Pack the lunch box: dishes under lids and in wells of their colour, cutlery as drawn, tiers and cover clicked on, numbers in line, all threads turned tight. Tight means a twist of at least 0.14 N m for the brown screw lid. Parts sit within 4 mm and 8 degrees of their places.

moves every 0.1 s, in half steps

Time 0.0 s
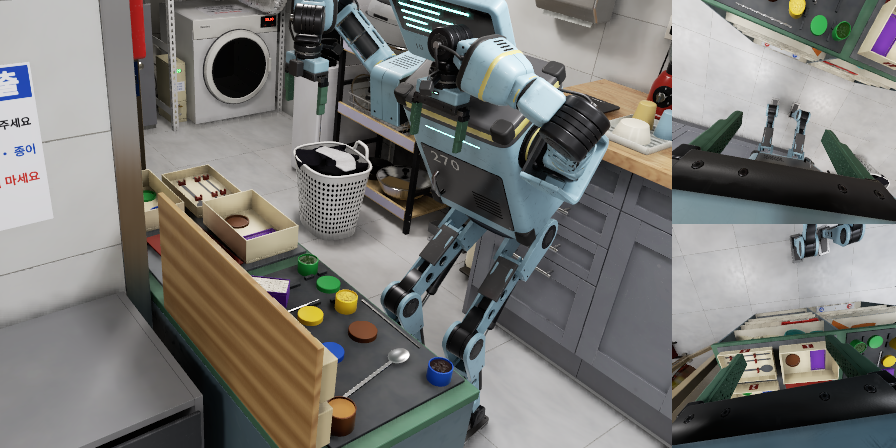C530 R494659662501600501567500426110e507605737 L566648592500600499433501574110e619615541

hold
B501498499
B505495498
B510489497
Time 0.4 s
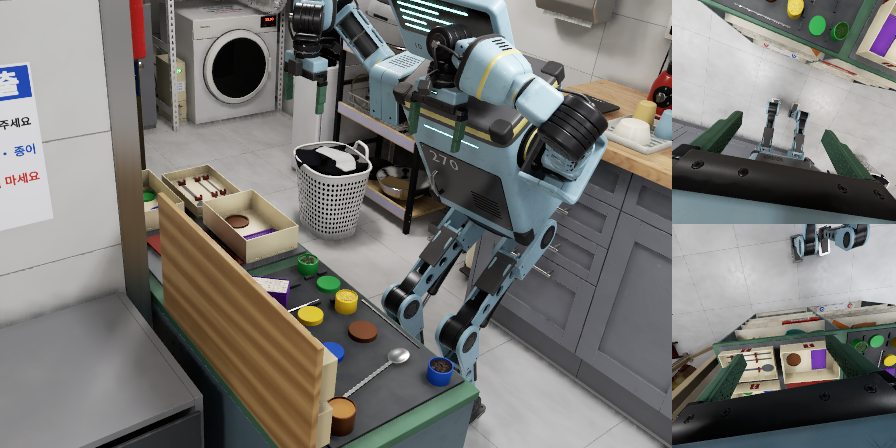C530 R492658662500600501567500426110e506605738 L564648593500600499433501574110e617615541

B515483495
B520478493
B524473491
B526470490
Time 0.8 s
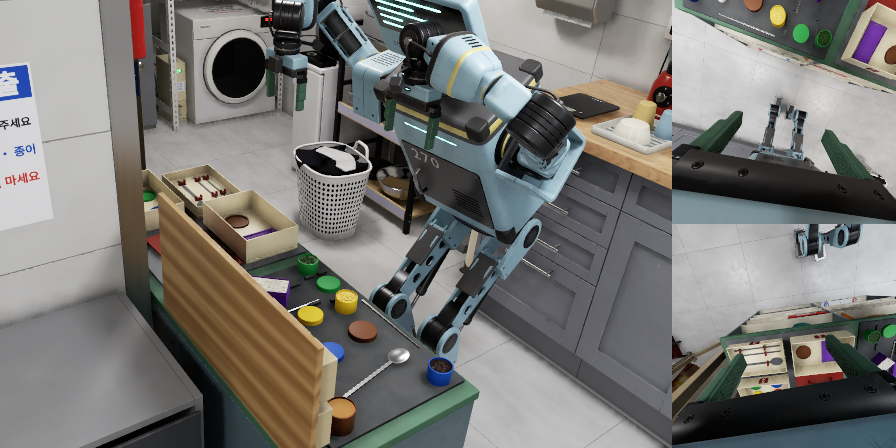C530 R481659666500600501566500425110e496605741 L551648595500600499435501576110e603615542

B529467489
B531465488
B532463488
B532463488
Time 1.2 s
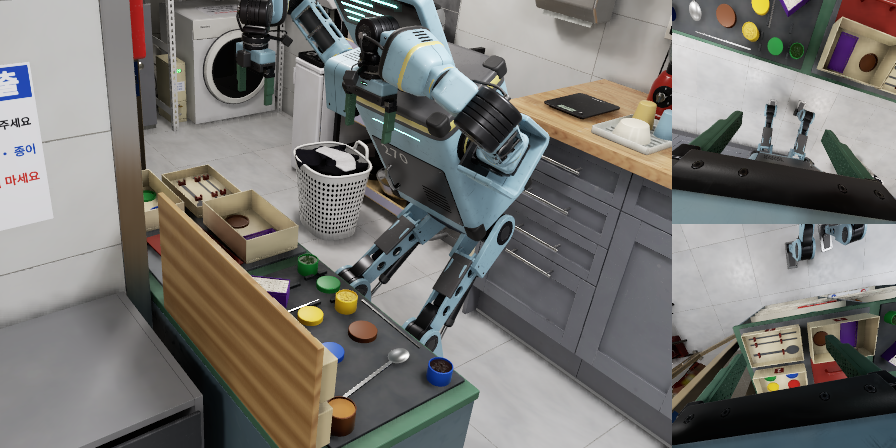C530 R458659674501600501563500422110e479605748 L526649600500600499438501578110e579615545

B532463488
B530465488
B528468489
B526471490
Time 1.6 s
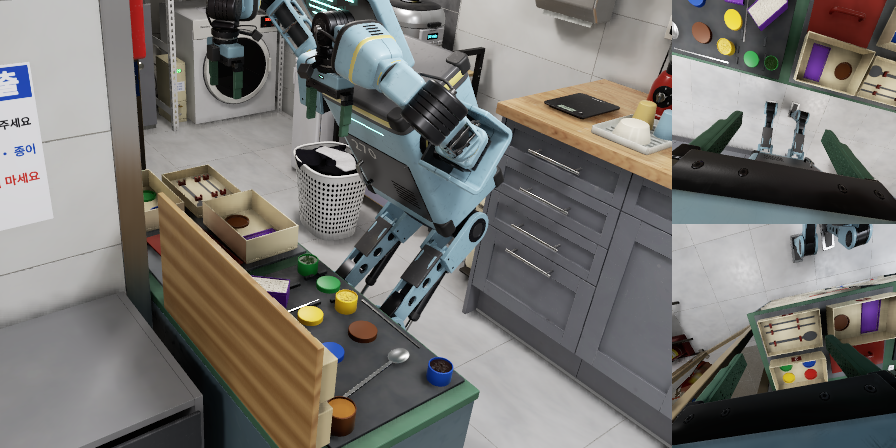C530 R439659682501600500560500420110e462605755 L504648606501600499440501580110e555615549

B523474492
B518479493
B514484495
B509490496
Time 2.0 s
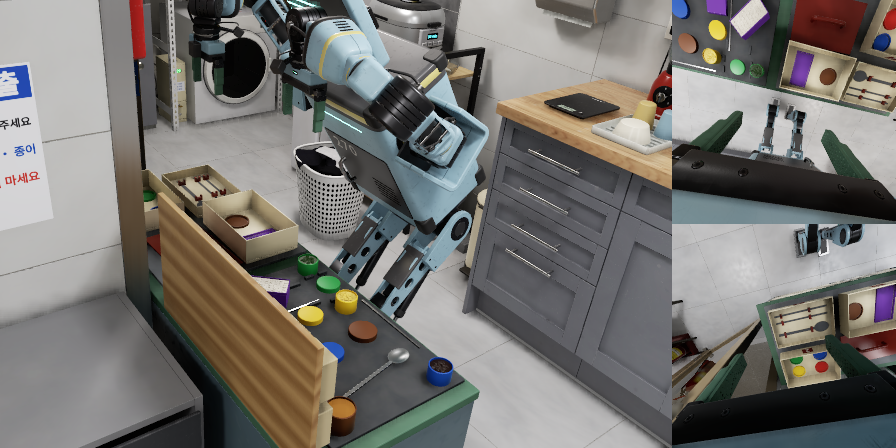C530 R429659686501600500558500419110e451605760 L492649609501600499442501581110e540615552

hold
hold
hold
hold
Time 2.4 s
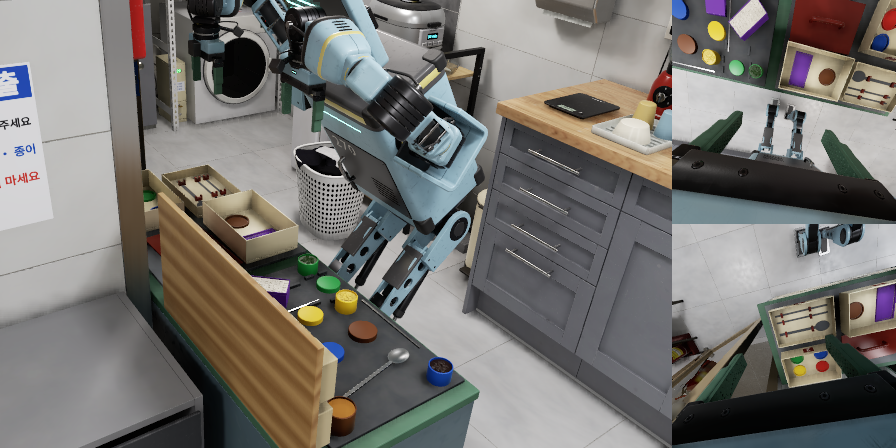C530 R429658687500600501558500419110e450605760 L492648609500600499442501581110e538615552

hold
hold
hold
R498498504
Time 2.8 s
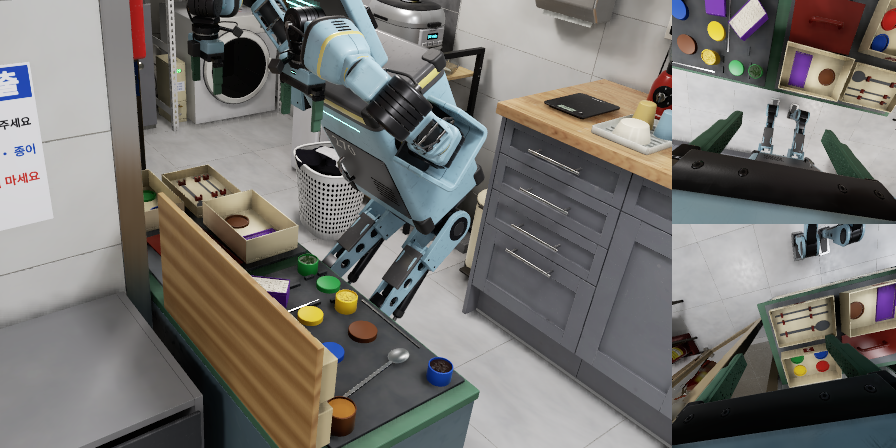C530 R428659687501600501558500419110e450605760 L492648610500600499442501581110e538615552

R494500509498500501500
R492500513497502500500e506506515
R491500519497502500500e508508519
R487498524496502501500e510512525
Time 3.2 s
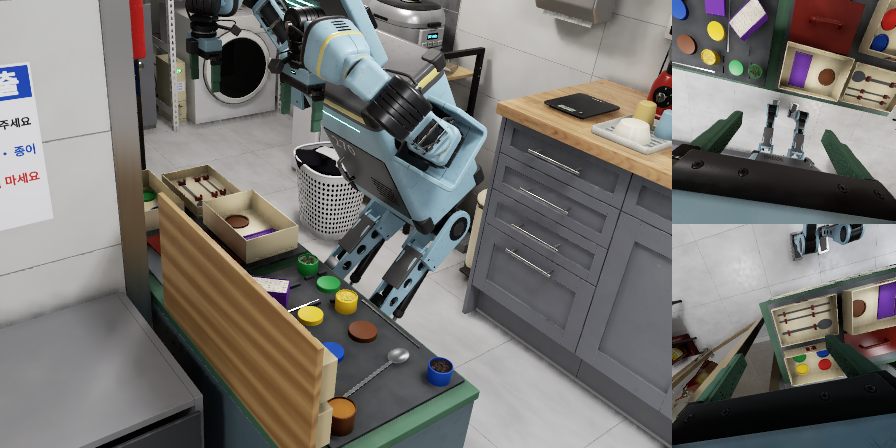C530 R427658690500600499558499418110e451606763 L491648610500600499442501581110e538615552

R485500528494500499500e509518530
R483502532493500500500e510520532
R483504534493500500500e513524535
R482506537492500499500e511530536
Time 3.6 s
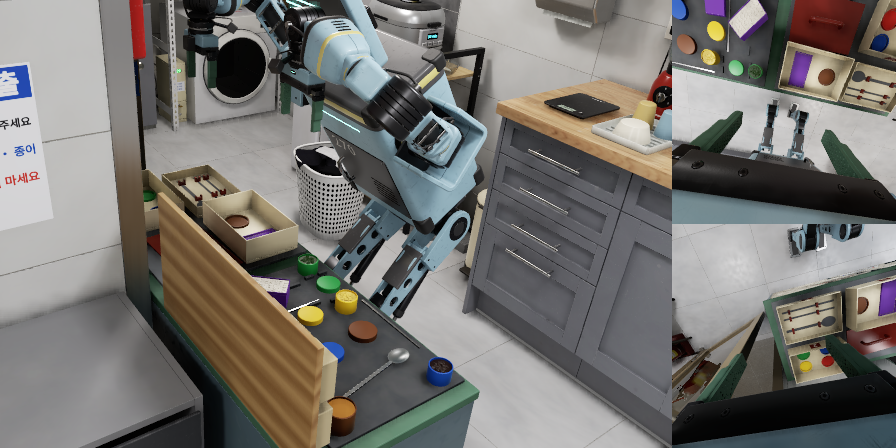C530 R423659696501600494557495418110e454611770 L491648610500600499442501581110e538615552

R482510537492498499500e511534536
R483514539490498500500e509540537
R485518538489496498500e509544537
R487522534488494496500e506550535
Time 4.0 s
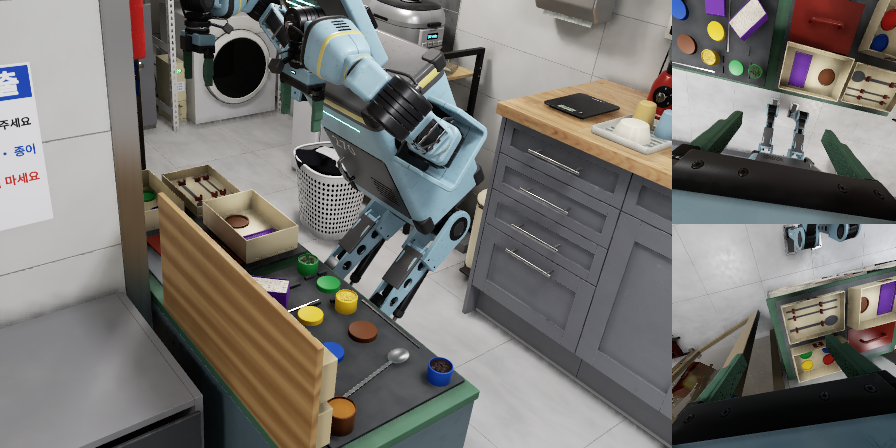C530 R420662705503599484559486421110e456620778 L491648610500600499442501581110e538615552

R486526529488492496500e502552530
R487530524488490496500e500556527
R490534517488486496500e496558522
R491538509488482496500e490562517
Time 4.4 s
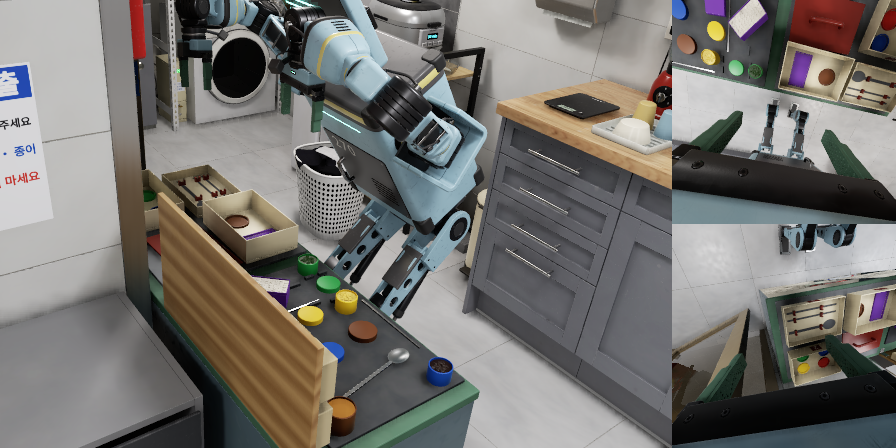C530 R417668709506597476565478427110e456632784 L491649610500600499442501581110e538616552

R494538499488480496500e484566512
R496540491486478498500e481564504
R497540482487476499500e476564497
R500540473490472500500e470560489
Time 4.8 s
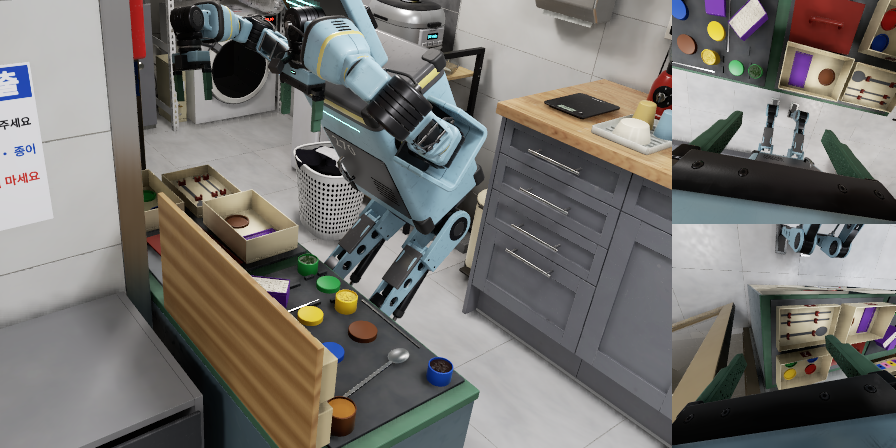C530 R416677706513594467577469444110e452646786 L491648610500600499442501581110e538615552

R502536464490468500500e464552481
R504534458491466501500
R505528452491464504500e461544469 Le501498502
R509528447493462505500e457538464
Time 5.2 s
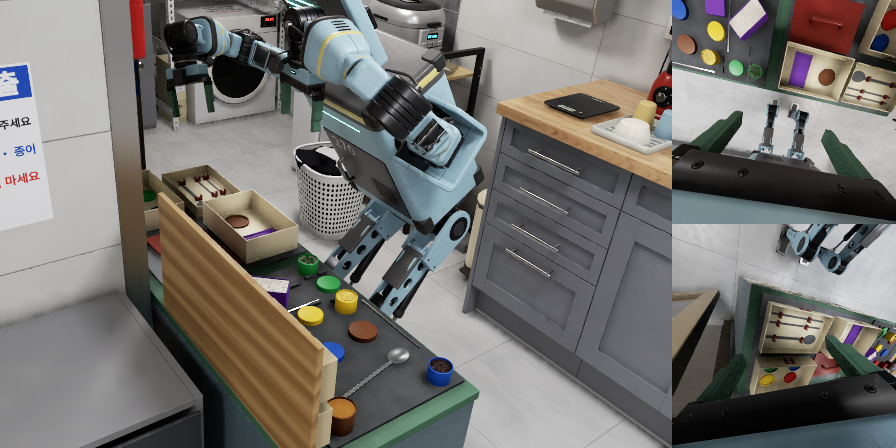C530 R417683699520592466587467463110e444657781 L491648610500600499442501581110e538615552

R509522440493460507500e454526456
R510520439497460510500e456518455
R512514445498460511500e459510453
R513508446501460512500e460504450
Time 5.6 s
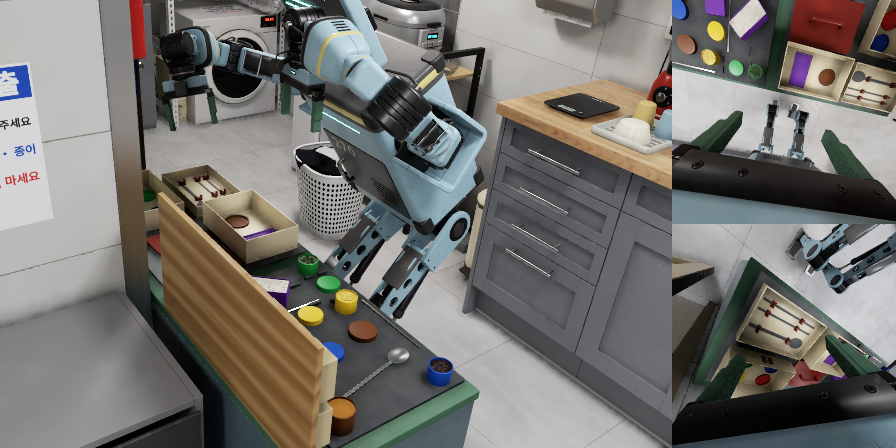C530 R420688685524593471596474496110e435661771 L491649610500600499442501581110e538616553

R513506449502462513500e463496448
R511504450503464515500e466488448
R512504455505464514500e468484449
R509500461506466515500e472478451
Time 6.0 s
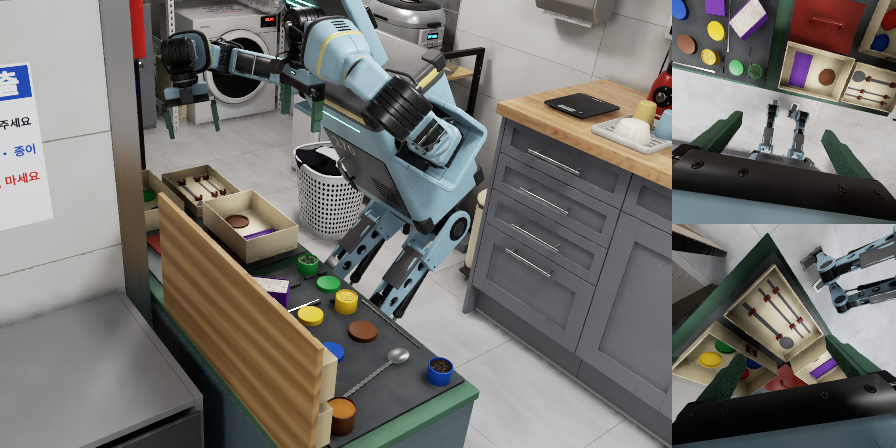C530 R422689675521596480596484522110e427659760 L491649610500600499442501581110e538615552

R507498465506468515500e478470455
R508496470509470516500e480470458
R506496474509474516500e484468460
R504496478508476514500e486470463
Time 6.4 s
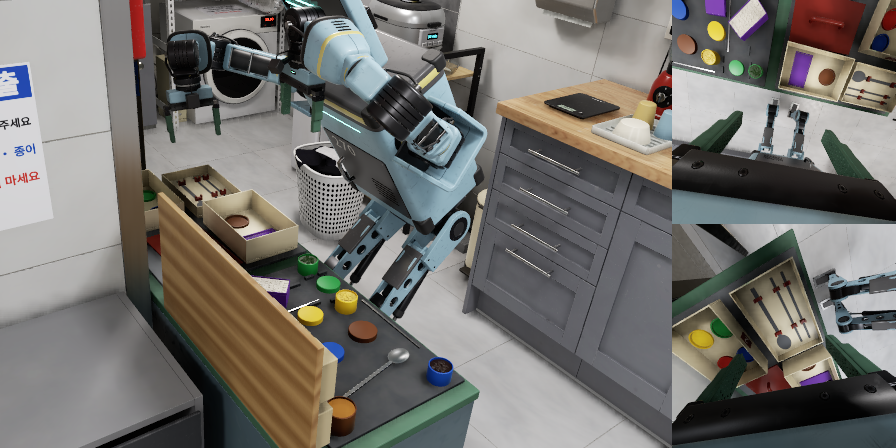C530 R424688669514598489592491539110e422653750 L491649610500600499442501581110e538615552

R500494483508478514500e492470469
R500496486509480513500e493472473
R501494487508484511500e495472472
R499496491507486510500e497478478
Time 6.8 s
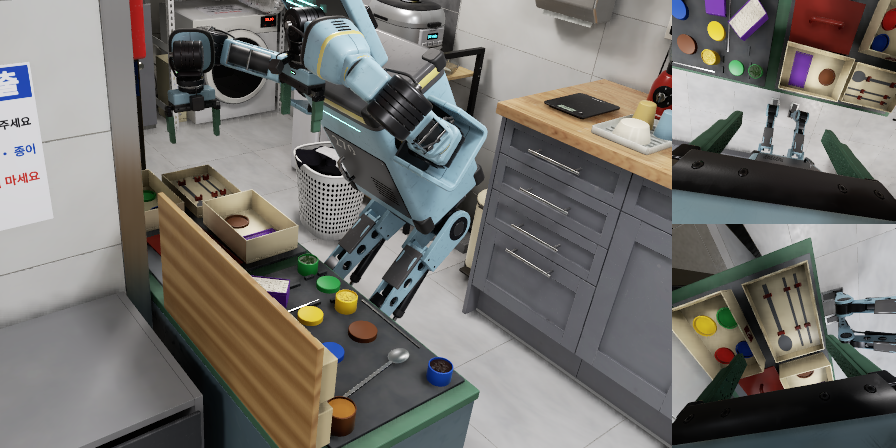C530 R424687666505600497585497553110e421647744 L491649609500600499442501581110e538615552

R498496494506490508500e498480484
R498496494505492507500
R499496496502494503500
R499498498501496502500
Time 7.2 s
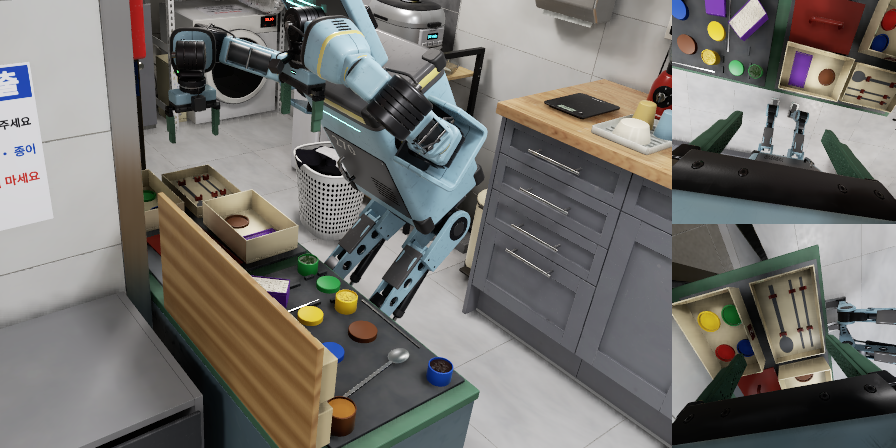C530 R423686665501600500581499558110e420644741 L491648610500600499442501581110e538615552

hold
hold
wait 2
R491512494500500500460e500496493 L498510484498500501460
R478528483500500500460 L496524466498500504460
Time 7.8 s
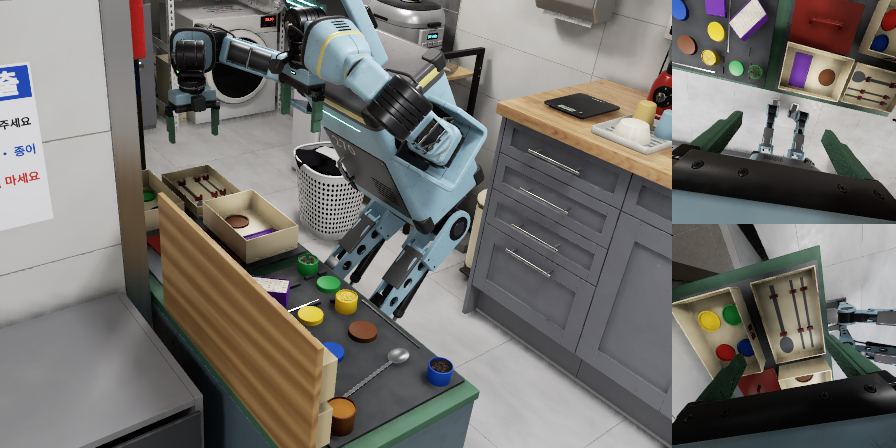C530 R423686665501600500581499558110e420643741 L491649609500600499442501581110e539616552

R461550469501500502460 L491544440496498505462
R445568461501500502460 L488560418495496506500
R439576455500500500460 L488572403494496509500
R440574457500500500467 L487574399494498509500
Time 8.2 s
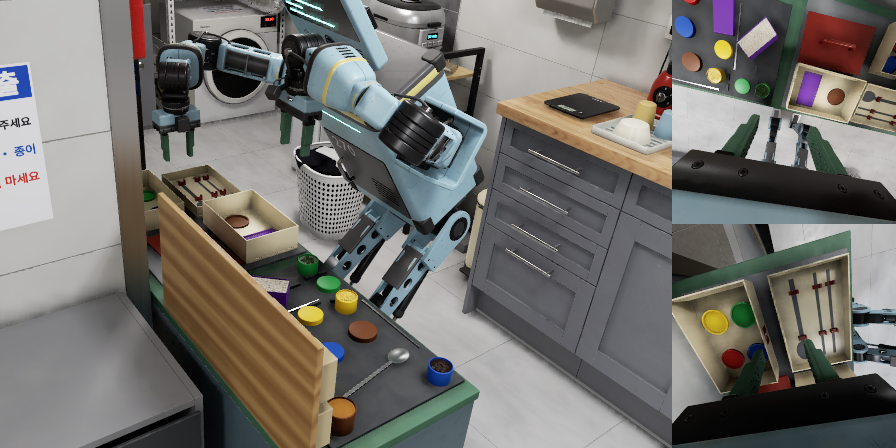C530 R414698658501600501581499558054e418648733 L489659595496600496441501580066e546626543

R455558468 L487574396494498509500
R470538479 L487574396491498509500e554550469
R486516490 L489572398491496509500
R493504497 L487572399493496510500
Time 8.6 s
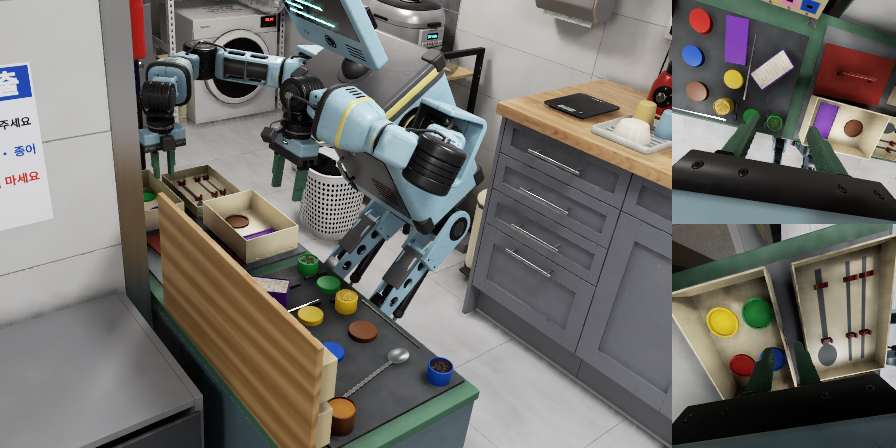C530 R405709652501600501581499559028e417652728 L486677570489599491439501579066e557637536

L486574397493496510500
L487574396491498509500
L487574396491498509500
L486574397493496510500e533534494
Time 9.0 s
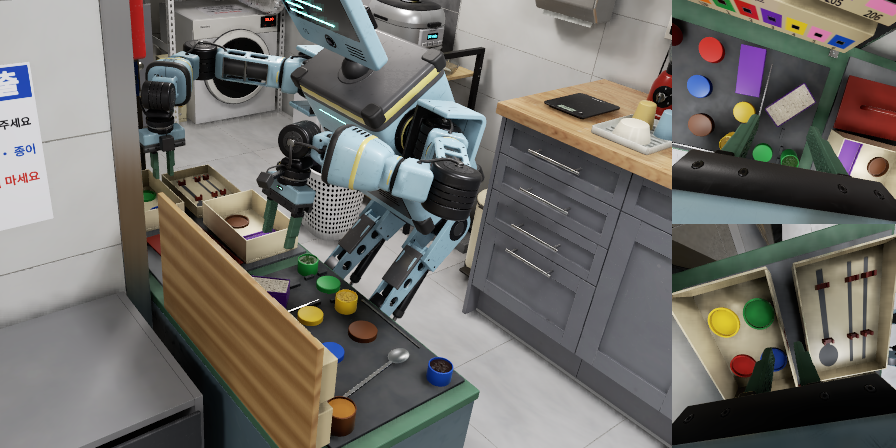C530 R405709651500600501581499559028e417652728 L484691551484598486438501578066e566648533

L486572397493496510500e527530496
Re500492500 L486570397491498509500e520528498
L488570400491498509500
L487564409493496510500
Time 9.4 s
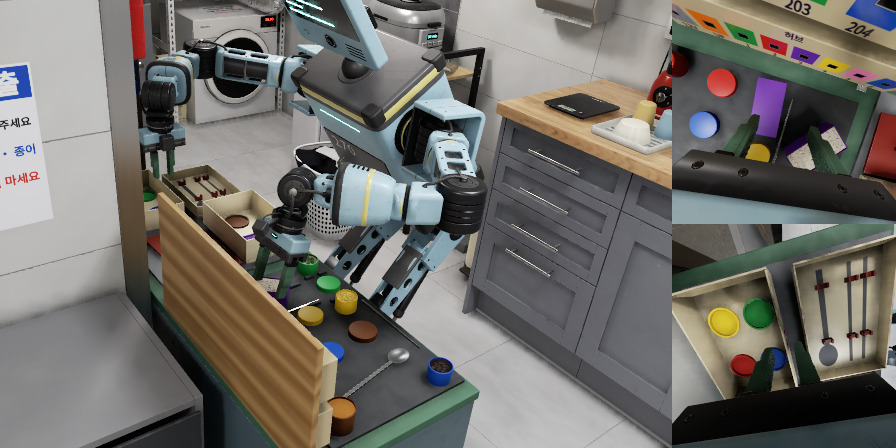C530 R405708652500600501581499559028e417651728 L481707529478596481436501577066e570654532

L490550431
L492530454496498505500
L495512479
hold
